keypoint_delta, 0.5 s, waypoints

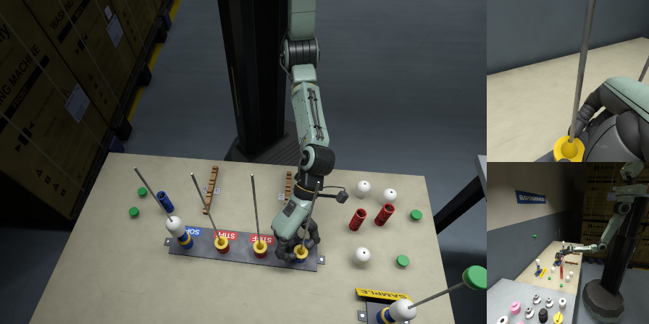R 89 839 258, 24 87 -43, -88 1 -48, 18, tips 22 31 129, 23 81 131, 8 55 75, -13 52 67. Base. Camera 888, -7 83 56, 100 8 0

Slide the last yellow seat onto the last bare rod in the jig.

R489500522507499505497499497t500494500i500505500m500499501r500500500 B500500500
